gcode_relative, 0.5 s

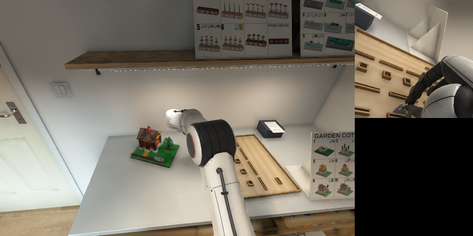R 662 -94 60, -3 -28 -96, -32 -91 27, 0, tips 24 71 172, 31 88 176, 8 52 102, -13 47 96, -28 49 86. Base. Camera 32 149 704, 84 -7 -54, -9 -100 0

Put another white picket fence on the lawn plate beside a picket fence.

G91 G1 X0.9 Y77.1 Z45.2 A-0.2 B0.4 C14.5 S0.0
